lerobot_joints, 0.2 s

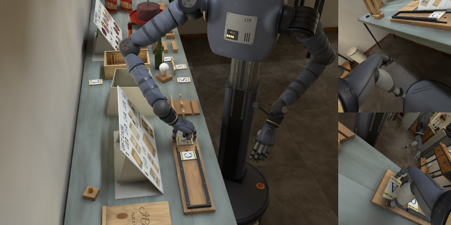R joints 39 48 -88 96 -88 48 94, 296 -154 816, 0 0 -100, -49 87 0, 53, tips 14 1 124, 15 92 125, 6 45 63, -10 43 56, -22 42 51. L joints -47 21 -20 108 -28 -19 65, 187 150 772, 4 -31 -95, -99 -11 -1, 96, tips 15 12 123, 21 -106 124, 4 -106 125, -12 -107 122, -28 -104 102. Torso joints 861. Base. Camera 1510 298 1960, -73 -32 -61, -40 92 0
{"right_j1.pos": 38.5, "right_j2.pos": 48.0, "right_j3.pos": -88.4, "right_j4.pos": 96.5, "right_j5.pos": -88.1, "right_j6.pos": 48.3, "right_j7.pos": 93.6, "right_grip.pos": 55, "right_thumb_x.pos": 14.4, "right_thumb_y.pos": 0.6, "right_thumb_z.pos": 124.0, "right_index_x.pos": 14.5, "right_index_y.pos": 91.7, "right_index_z.pos": 125.1, "right_middle_x.pos": 6.0, "right_middle_y.pos": 45.0, "right_middle_z.pos": 62.6, "right_ring_x.pos": -10.1, "right_ring_y.pos": 42.9, "right_ring_z.pos": 55.8, "right_little_x.pos": -22.1, "right_little_y.pos": 41.9, "right_little_z.pos": 50.9, "left_j1.pos": -46.9, "left_j2.pos": 21.2, "left_j3.pos": -20.1, "left_j4.pos": 107.8, "left_j5.pos": -28.5, "left_j6.pos": -19.0, "left_j7.pos": 64.6, "left_grip.pos": 100, "left_thumb_x.pos": 15.1, "left_thumb_y.pos": 12.0, "left_thumb_z.pos": 123.1, "left_index_x.pos": 21.1, "left_index_y.pos": -105.7, "left_index_z.pos": 124.2, "left_middle_x.pos": 4.0, "left_middle_y.pos": -106.2, "left_middle_z.pos": 125.3, "left_ring_x.pos": -12.5, "left_ring_y.pos": -106.9, "left_ring_z.pos": 121.5, "left_little_x.pos": -28.1, "left_little_y.pos": -104.4, "left_little_z.pos": 102.2, "t1.pos": 861.0, "forward.pos": 0.0, "left.pos": 0.0, "turn_left.pos": 0.0}

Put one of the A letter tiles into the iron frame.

{"right_j1.pos": 38.5, "right_j2.pos": 48.0, "right_j3.pos": -88.4, "right_j4.pos": 96.5, "right_j5.pos": -88.1, "right_j6.pos": 48.3, "right_j7.pos": 93.6, "right_grip.pos": 63, "right_thumb_x.pos": 14.4, "right_thumb_y.pos": -4.9, "right_thumb_z.pos": 124.0, "right_index_x.pos": 14.5, "right_index_y.pos": 98.0, "right_index_z.pos": 125.1, "right_middle_x.pos": 6.0, "right_middle_y.pos": 44.0, "right_middle_z.pos": 68.1, "right_ring_x.pos": -10.1, "right_ring_y.pos": 41.4, "right_ring_z.pos": 59.8, "right_little_x.pos": -21.5, "right_little_y.pos": 40.4, "right_little_z.pos": 54.4, "left_j1.pos": -46.9, "left_j2.pos": 21.2, "left_j3.pos": -20.1, "left_j4.pos": 107.8, "left_j5.pos": -28.5, "left_j6.pos": -19.0, "left_j7.pos": 64.6, "left_grip.pos": 100, "left_thumb_x.pos": 15.1, "left_thumb_y.pos": 12.0, "left_thumb_z.pos": 123.1, "left_index_x.pos": 21.1, "left_index_y.pos": -105.7, "left_index_z.pos": 124.2, "left_middle_x.pos": 4.0, "left_middle_y.pos": -106.2, "left_middle_z.pos": 125.3, "left_ring_x.pos": -12.5, "left_ring_y.pos": -106.9, "left_ring_z.pos": 121.5, "left_little_x.pos": -28.1, "left_little_y.pos": -104.4, "left_little_z.pos": 102.2, "t1.pos": 861.0, "forward.pos": 0.0, "left.pos": 0.0, "turn_left.pos": 0.0}
